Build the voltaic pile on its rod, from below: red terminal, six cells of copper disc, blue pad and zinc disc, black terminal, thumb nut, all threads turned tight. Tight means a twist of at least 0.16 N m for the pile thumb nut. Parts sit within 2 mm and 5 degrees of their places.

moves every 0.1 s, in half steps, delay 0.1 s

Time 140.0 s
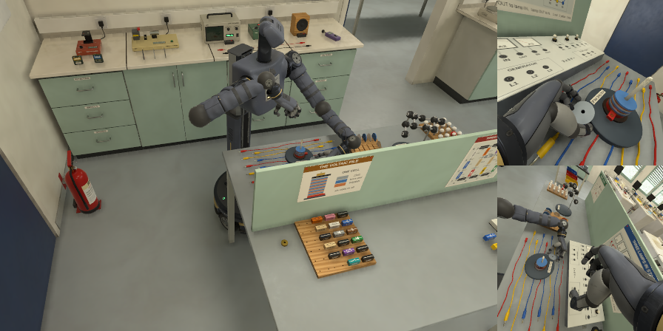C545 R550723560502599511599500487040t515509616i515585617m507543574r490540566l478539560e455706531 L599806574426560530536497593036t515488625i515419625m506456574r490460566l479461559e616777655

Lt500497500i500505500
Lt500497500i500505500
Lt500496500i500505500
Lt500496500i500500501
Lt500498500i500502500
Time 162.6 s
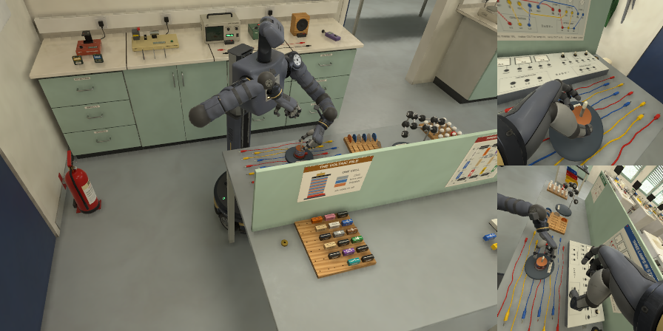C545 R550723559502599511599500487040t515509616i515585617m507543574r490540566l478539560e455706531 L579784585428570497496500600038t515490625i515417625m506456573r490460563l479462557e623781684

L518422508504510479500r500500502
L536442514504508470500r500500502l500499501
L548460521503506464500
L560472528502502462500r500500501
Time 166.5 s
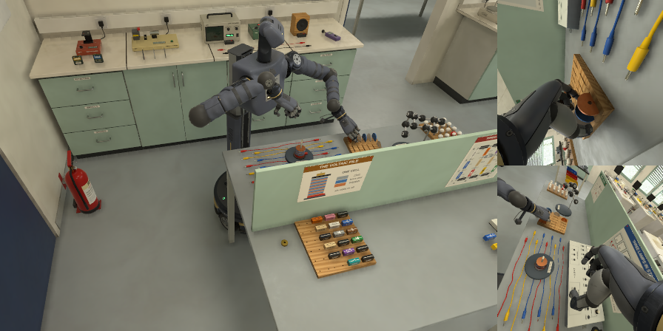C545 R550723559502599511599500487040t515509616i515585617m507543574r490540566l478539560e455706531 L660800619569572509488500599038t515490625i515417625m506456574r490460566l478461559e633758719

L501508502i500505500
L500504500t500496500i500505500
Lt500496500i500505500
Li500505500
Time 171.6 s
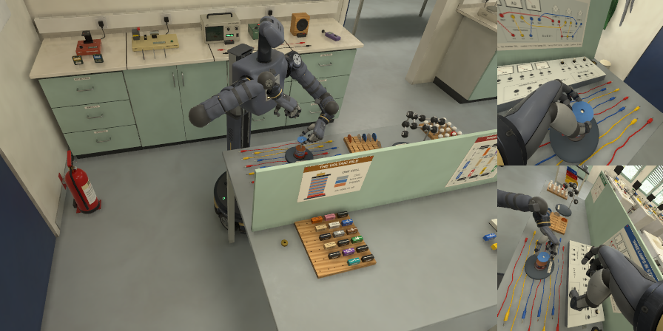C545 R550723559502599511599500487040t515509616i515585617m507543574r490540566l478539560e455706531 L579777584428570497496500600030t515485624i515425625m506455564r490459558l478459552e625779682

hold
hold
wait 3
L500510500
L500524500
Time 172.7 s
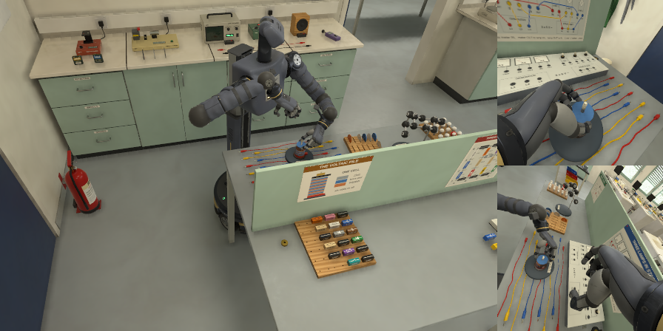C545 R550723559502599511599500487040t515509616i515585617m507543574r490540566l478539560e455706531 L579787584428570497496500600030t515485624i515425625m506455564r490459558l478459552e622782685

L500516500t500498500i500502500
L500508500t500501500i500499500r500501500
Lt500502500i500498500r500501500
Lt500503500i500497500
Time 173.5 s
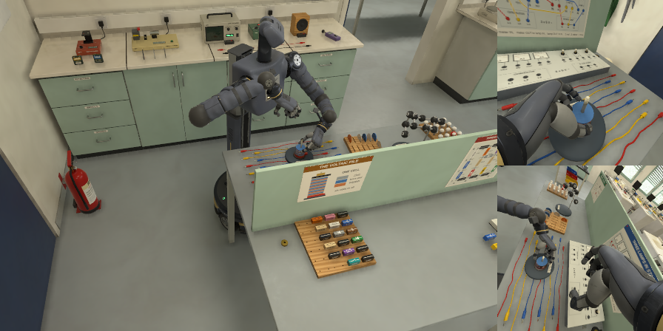C545 R550723559502599511599500487040t515509616i515585617m507543574r490540566l478539560e455706531 L579791584428570497496500600038t515490624i515418625m506456566r490459559l478459553e621783686

L501484502m500500506l501503504
L501464502m500501504r500500504l501502503
L501434502m500501503r500500502l501501503
L503412501502500499500r500500502
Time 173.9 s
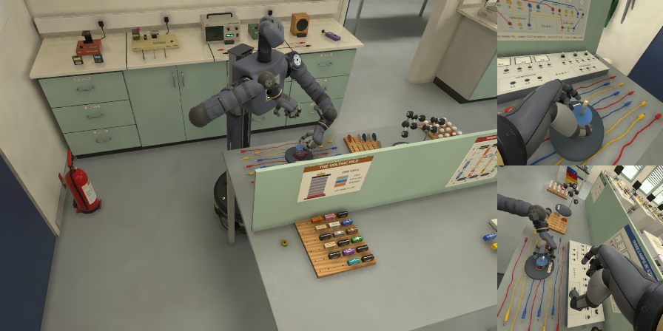C545 R550723559502599511599500487040t515509616i515585617m507543574r490540566l478539560e455706531 L579786585428570497496500600039t515490624i515417625m506456573r490460564l479462557e622782685

L514412501503506489500t500499500
L530426504503510477500l500500501
L553446509503508469500l500500501
L574462513503506464500
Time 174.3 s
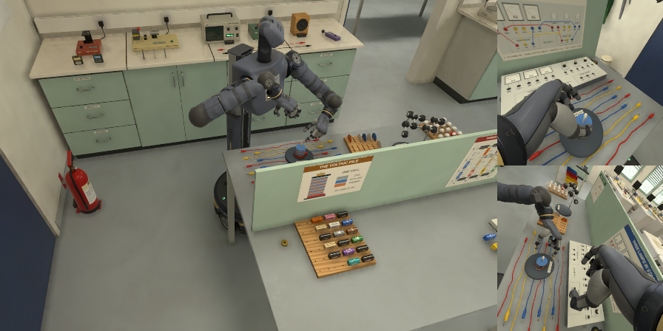C545 R550723559502599511599500487040t515509616i515585617m507543574r490540566l478539560e455706531 L584768585437577501500499600038t515490624i515417625m506457574r490460566l479461559e629773678

L588474517502502462500
L594480520502498462500
L599486520502496462500
L602488518502496462500
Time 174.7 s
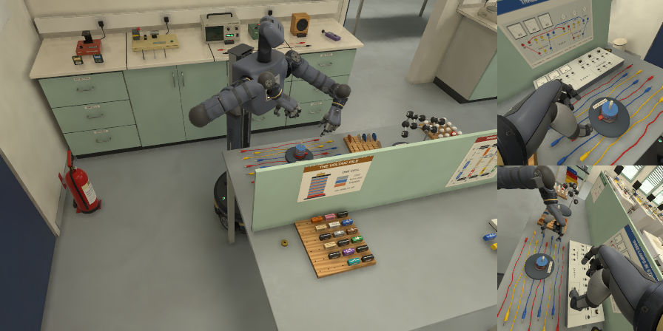C545 R550723559502599511599500487040t515509616i515585617m507543574r490540566l478539560e455706531 L604764589460592502500497600038t515490624i515417625m506457574r490460566l479461559e637761679

L603492520503494461500
L603496520504492463500
L603500520503492464500
L600502519503492464500
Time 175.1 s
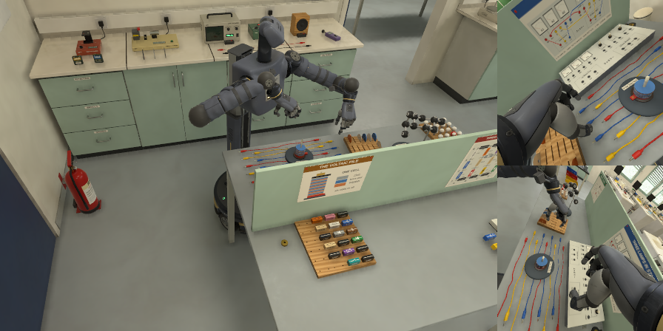C545 R550723559502599511599500487040t515509616i515585617m507543574r490540566l478539560e455706531 L627763593486599503494496600038t515490624i515417625m506457574r490460566l479461559e642753685

L600504519503492464500
L602508518504492463500
L602514518503492461500
L600518519503492461500
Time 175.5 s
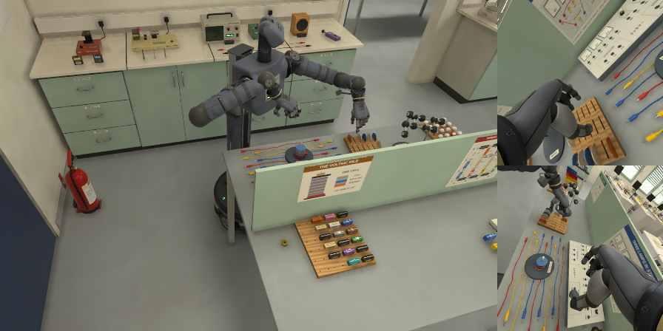C545 R550723559502599511599500487040t515509616i515585617m507543574r490540566l478539560e455706531 L650764597513599506487496599038t515490624i515417625m506457574r490460566l479461559e643749690

L599522520504494463500
L598528519506496462500
L595534518505498460500
L589542516503500461500
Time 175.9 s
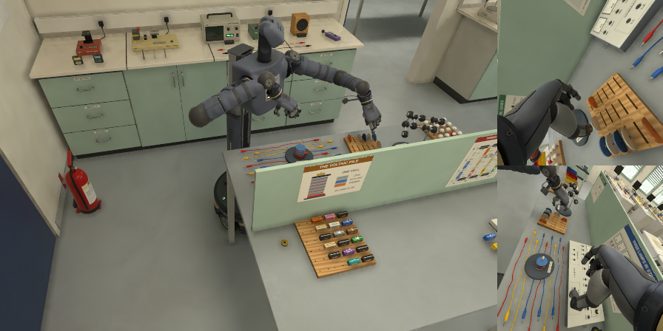C545 R550723560502599511599500487040t515509616i515585617m507543574r490540566l478539560e455706531 L672769602539591511482496598038t515490624i515417625m506457574r490460566l479461559e643748695

L580552515503504461500
L568564515503506464500
L548574512501508469500
L529580507500510475500
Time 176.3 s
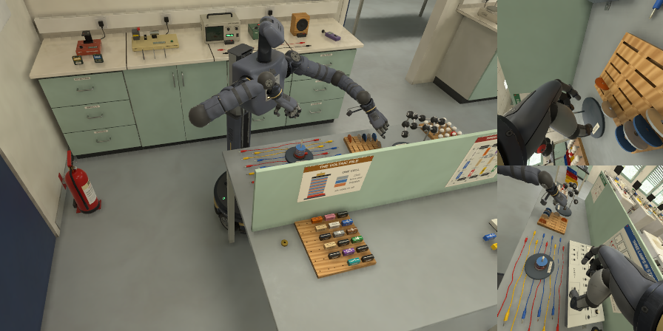C545 R550723559502599511599500487040t515509616i515585617m507543574r490540566l478539560e455706531 L690780605562578511484498599038t515490624i515417625m506457574r490460566l479461559e641751700

L513566502498508485500
L503544501e494512506
L500520500
L500506500
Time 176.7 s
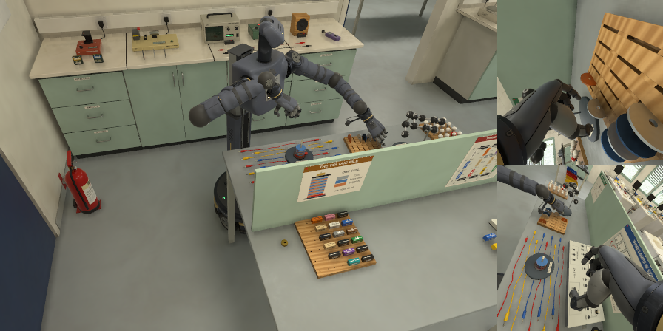C545 R550723559502599511599500487040t515509616i515585617m507543574r490540566l478539560e455706531 L693792605569572508488500599038t515490624i515417625m506457574r490460566l479461559e639757703

hold
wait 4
L498508501
L498518501
L500528500
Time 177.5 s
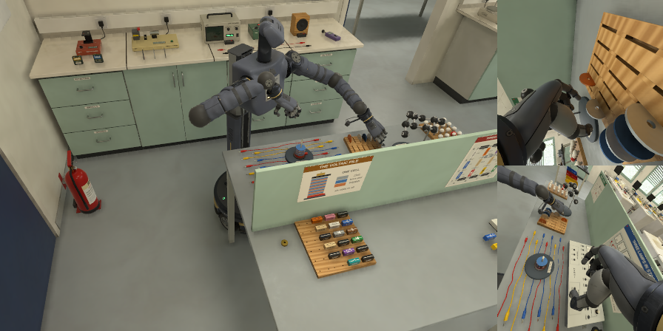C545 R550723559502599511599500487040t515509616i515585617m507543574r490540566l478539560e455706531 L693793605569572508488500599038t515490624i515417625m506457574r490460566l479461559e639757703

L500532500
L500530500
L500522500t500496500i500504500
L500514500t500495500i500505500
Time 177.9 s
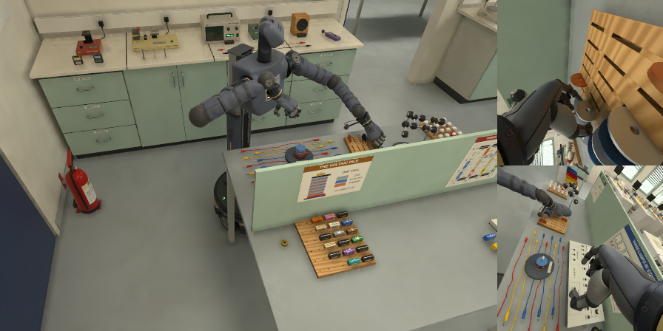C545 R550723559502599511599500487040t515509616i515585617m507543574r490540566l478539560e455706531 L693799605569572508488500599038t515490624i515417625m506457574r490460566l479461559e637760702

L500508500i500505500
L500504500t500496500i500505500
Lt500501500i500505500
Li500505500
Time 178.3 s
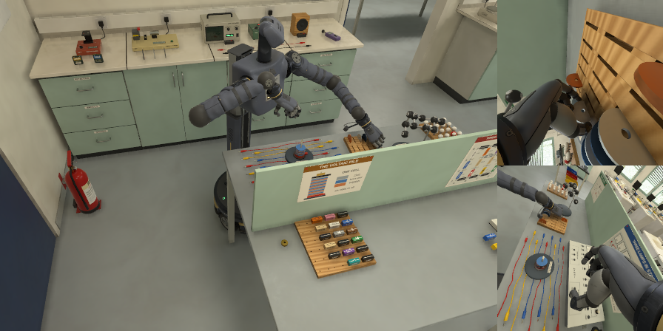C545 R550723559502599511599500487040t515509616i515585617m507543574r490540566l478539560e455706531 L693801605569572508488500599031t515486624i515422625m506457574r490460566l479461559e637760702

Lt500497500i500503500
Lt501492499i501506499m500500497r500500497l501499498
Li501506499
Lt501492499i501508499m500500497r500500497l501500497
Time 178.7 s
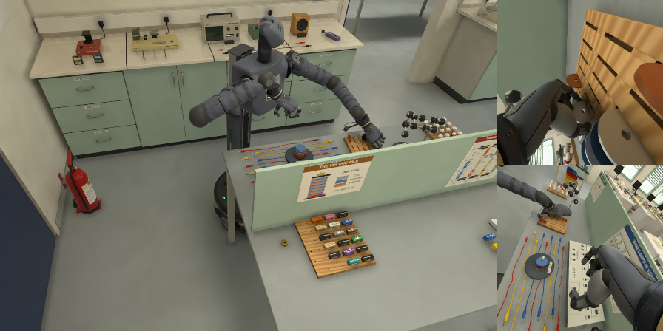C545 R550723559502599511599500487040t515509616i515585617m507543574r490540566l478539560e455706531 L693801605569572508488500599030t515485624i515424625m506457573r490460564l479461558e637760702

Lm500500497r500500497l500500498
L500496500m500500497l500500498
L498488501m500500497r500500497l500500498
L498476501
L500468500m500500497r500499498l500499498
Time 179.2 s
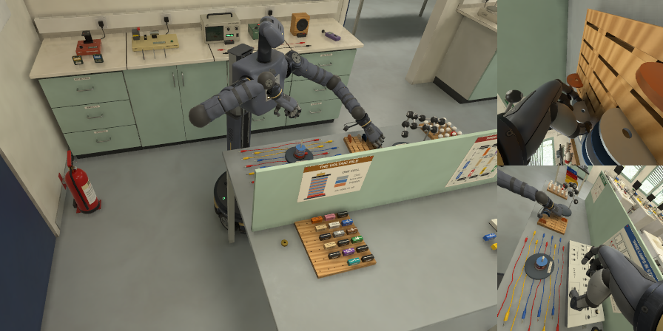C545 R550723559502599511599500487040t515509616i515585617m507543574r490540566l478539560e455706531 L693800605569572508488500599029t515485624i515424625m506457568r490460561l479461555e637760702

L500452500500498500500
L497428499501498502500
L486408496501496511500m500499498r500499499l500499499
L468406493500492525500
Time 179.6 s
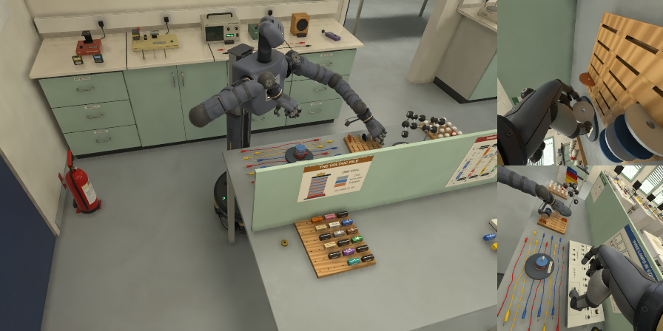C545 R550723559502599511599500487040t515509616i515585617m507543574r490540566l478539560e455706531 L692790605569572509487500599029t515485624i515424625m506457566r490459559l478460553e639756703

L445416487498490533500
L428432486497492539500t499493499r500499499
L415446484495496540500e511476475
L407456481495500540500
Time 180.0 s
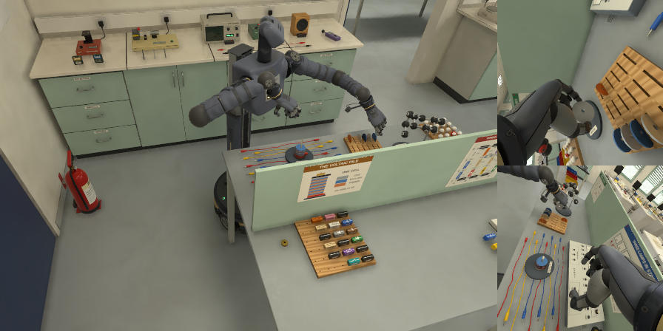C545 R550723559502599511599500487040t515509616i515585617m507543574r490540566l478539560e455706531 L681773603551585511482498598030t515485624i515424625m506456564r490458558l478459552e642750698

L401466482497502539500
L398474482496504541500
L397480480496506541500
L394484479497506539500
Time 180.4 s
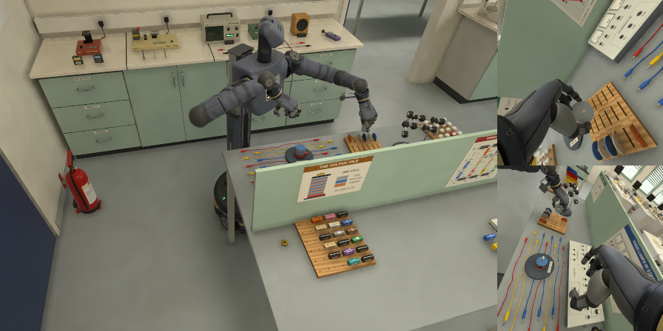C545 R550723559502599511599500487040t515509616i515585617m507543574r490540566l478539560e455706531 L659765599525597507484497599030t514485624i515424625m506456564r490458558l478459552e643748693

L394488479497508539500
L394492479497508539500
L394496479497508539500t501492500
L392498480497510539500
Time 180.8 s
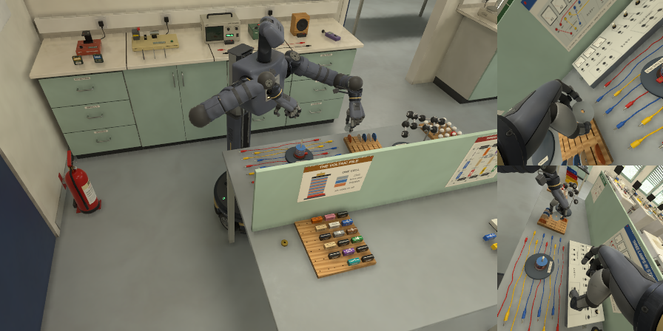C545 R550723559502599511599500487040t515509616i515585617m507543574r490540566l478539560e455706531 L636763595497600504491496599030t514485624i515424625m506456564r490458558l478459552e643751687

L395502481497508539500
L395506481498508538500
L395510481498506538500
L396512478497504539500
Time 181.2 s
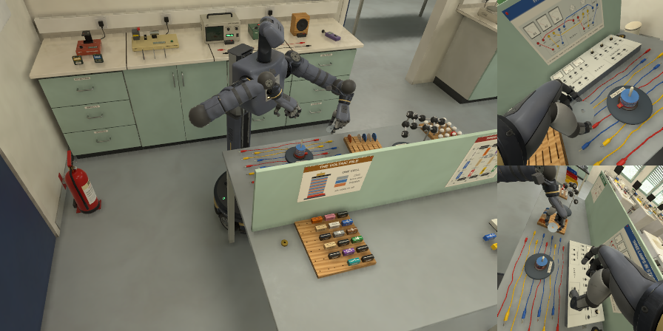C545 R550723559502599511599500487040t515509616i515585617m507543574r490540566l478539560e455706531 L612763591470595503498496600030t515485625i515424625m506456564r490458558l478459552e640757681

L401518480497502540500
L407524481497500540500
L419530486497498539500
L435534491497492536500
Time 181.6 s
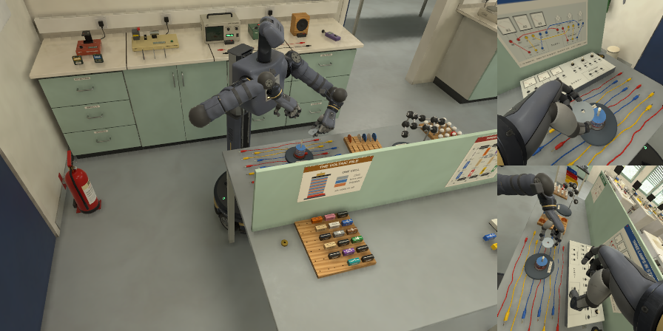C545 R550723559502599511599500487040t515509616i515585617m507543574r490540566l478539560e455706531 L590766586444583502501498600030t515485625i515424625m506456564r490458558l478459552e633768677

L459536496497492527500
L483536503497494515500
L498528505
hold
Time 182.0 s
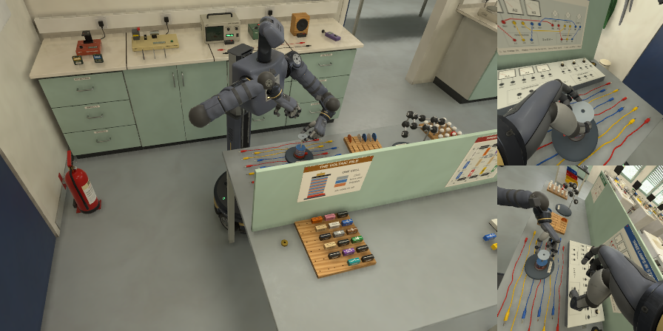C545 R550723559502599511599500487040t515509616i515585617m507543574r490540566l478539560e455706531 L579773585429570498496500600030t515485625i515424625m506456564r490458558l478459552e626778680

hold
L500500500500500500500
hold
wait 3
L501502497
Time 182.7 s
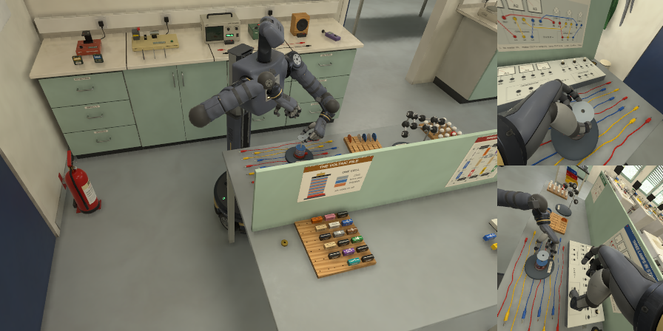C545 R550723559502599511599500487040t515509616i515585617m507543574r490540566l478539560e455706531 L580775585428570497496500600030t515485625i515424625m506456564r490458558l478459552e625779682

L499506494
L497510495
L498510497
L499508498
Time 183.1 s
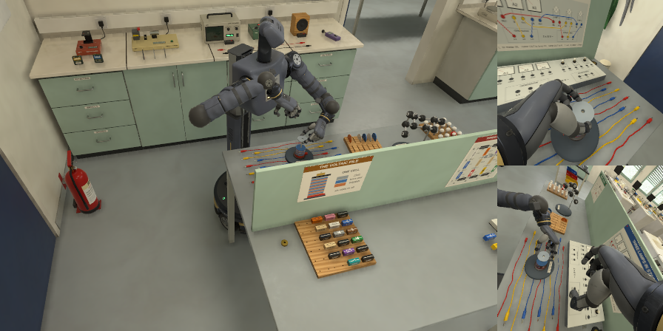C545 R550723559502599511599500487040t515509616i515585617m507543574r490540566l478539560e455706531 L579776585428570497496500600030t515485625i515424625m506456564r490458558l478459552e625779681

L500506500
hold
hold
hold
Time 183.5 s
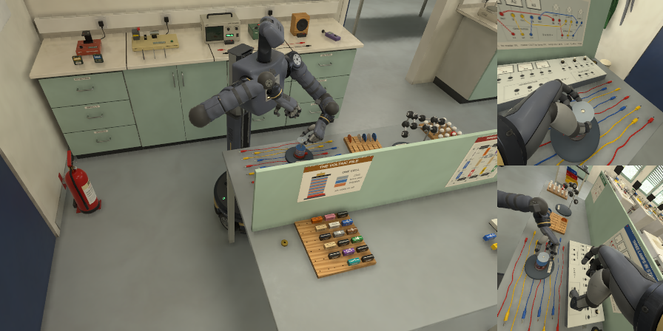C545 R550723559502599511599500487040t515509616i515585617m507543574r490540566l478539560e455706531 L579778584428570497496500600030t515485625i515424625m506456564r490458558l478459552e624780682

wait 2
L500510500
L500522500
L501538502
L501548502
L500542500
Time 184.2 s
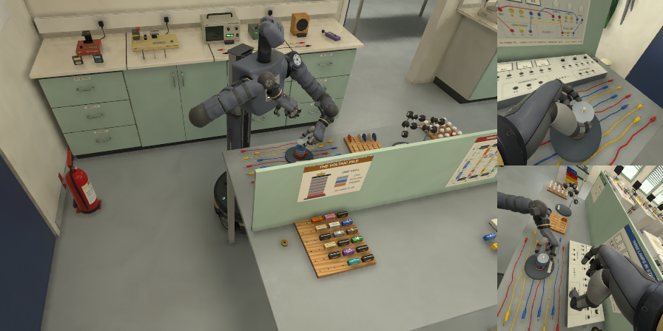C545 R550723559502599511599500487040t515509616i515585617m507543574r490540566l478539560e455706531 L579782584428570497496500600030t515485625i515424625m506456564r490458558l478459552e623781683

L498530501t501494499i500505499
L498516501t500498500i500502500
L500508500t500501500i500499500
Lt500502500i500498500
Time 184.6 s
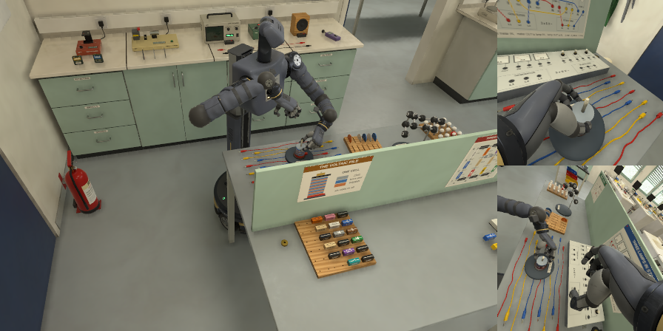C545 R550723559502599511599500487040t515509616i515585617m507543574r490540566l478539560e455706531 L579789584428570497496500600030t515485625i515424625m506456564r490458558l478459552e621783685

Lt500503500i500497500
Lt500504500i500496500
Li500495500m500501505r500502503l501502502
Lm500501507r500503504l501502503
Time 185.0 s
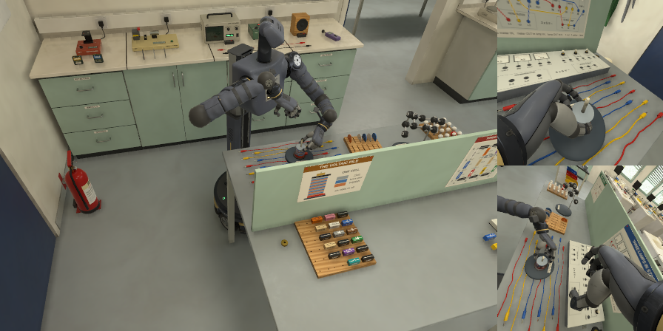C545 R550723559502599511599500487040t515509616i515585617m507543574r490540566l478539560e455706531 L579790584428570497496500600035t515488625i515421625m506456564r490458558l478459552e621783685

L500498500m500501507r500501506l501502503
L500484500i500499500m500500505l500500505
L500464500m500500503r500499503
L501436502m500500502r500500502
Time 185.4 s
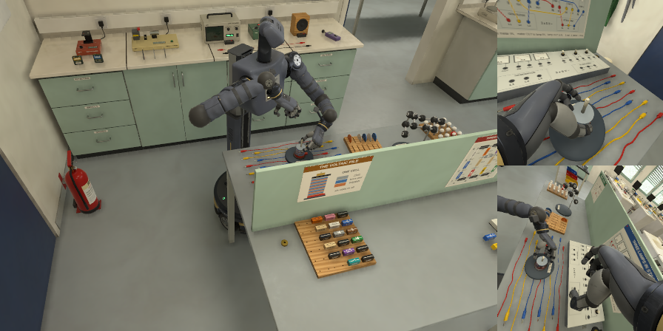C545 R550723559502599511599500487040t515509616i515585617m507543574r490540566l478539560e455706531 L579788584428570497496500600038t515490625i515417625m506457572r490460563l479461556e621783685

L502414503499500498500r500500502
L514414501502504487500m500500501l500500501
L530430499505510476500
L552450498505510468500
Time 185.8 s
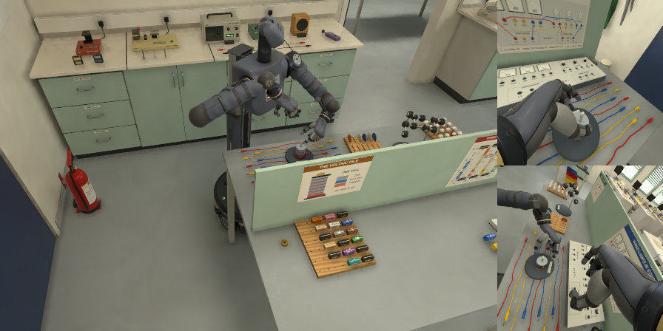C545 R550723560502599511599500487040t515509616i515585617m507543574r490540566l478539560e455706531 L581773585431573498497500600038t515490625i515417625m506457574r490460566l479461559e627776680

L571466499503506464500
L583476501502502462500
L589480503502498462500
L593484503502496462500
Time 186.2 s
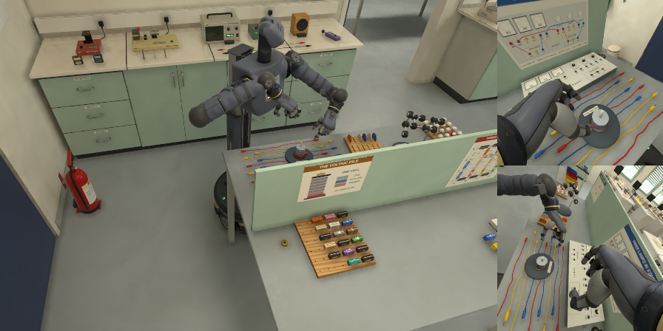C545 R550723559502599511599500487040t515509616i515585617m507543574r490540566l478539560e455706531 L595765585452587503501497600038t515490625i515417625m506457574r490459566l478461560e635764675

L597490501502494462500
L597492501502494462500
L598496502503492464500
L600498503503492464500
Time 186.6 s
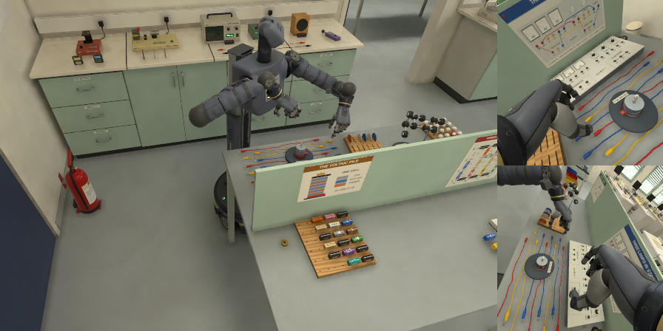C545 R550723559502599511599500487040t515509616i515585617m507543574r490540566l478539560e455706531 L617763585477597503496496600038t515490625i515417625m506457574r490459566l478461560e640755676

L600502503502492462500
L599506501503492461500
L597510501504492463500
L597514501504492463500
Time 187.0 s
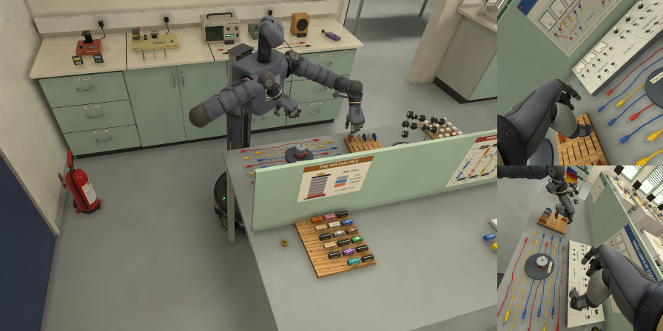C545 R550723560502599511599500487040t515509616i515585617m507543574r490540566l478539560e455706531 L639763586504600505489496599038t515490625i515417625m506457574r490459566l478461560e642749679

L597518501504492463500
L592522501503494461500
L590528500503496461500e503492510
L588536501503498461500e501500511
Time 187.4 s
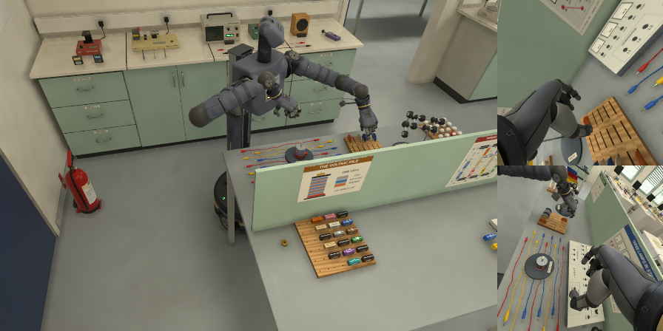C545 R550723559502599511599500487040t515509616i515585617m507543574r490540566l478539560e455706531 L661767586530595509483496598038t515490625i515417625m506457574r490459566l478461560e643747680

L583542501503500461500
L574554502504504463500
L564564503503508464500
L545574502501510469500
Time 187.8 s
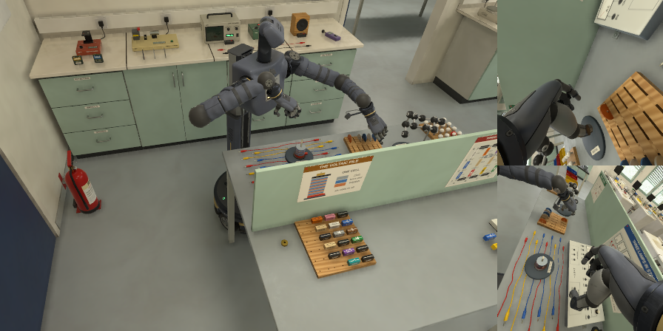C545 R550723559502599511599500487040t515509616i515585617m507543574r490540566l478539560e455706531 L680775586555583512482497598038t515490625i515417625m506457574r490459566l478461560e643748682

L524578502501510477500
L510566501499506487500
L503544501
L497522499
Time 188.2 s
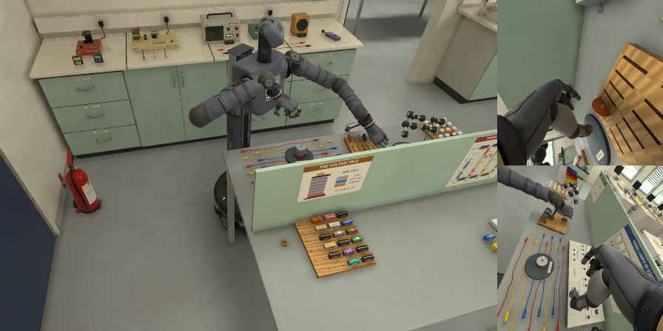C545 R550723560502599511599500487040t515509616i515585617m507543574r490540566l478539560e455706531 L688790587569572510487499599038t515490625i515417625m506457574r490459566l478461560e641755685

hold
hold
hold
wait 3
L500508500
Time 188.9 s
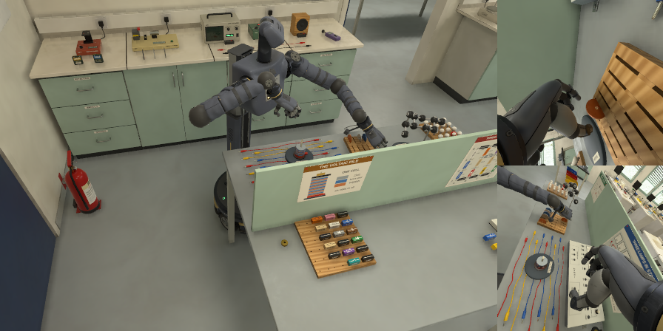C545 R550723559502599511599500487040t515509616i515585617m507543574r490540566l478539560e455706531 L687792587569572509487500599038t515490625i515417625m506457574r490459566l478461560e640757685

L500518500
L500528500
L500532500
L500530500
